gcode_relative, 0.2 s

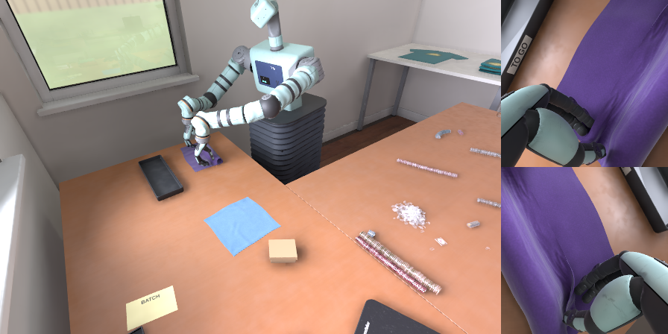R 529 -132 22, -49 -4 -87, 87 7 -50, 20, tips 13 23 104, 18 56 105, 3 55 105. L 576 53 22, -45 21 -87, -78 37 50, 21, tips 12 -23 105, 18 -57 106, 3 -56 105. Base. Camera 1109 990 714, -52 -63 -57, -75 66 -5

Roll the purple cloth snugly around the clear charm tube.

T1 G91 G1 X1.1 Y-0.2 Z0.2 A0.0 B0.0 C0.0 S20.2
T2 G91 G1 X0.0 Y0.0 Z0.0 A0.0 B0.0 C0.0 S20.4
T2 M100 (thumb) 0.0 -1.0 -0.1
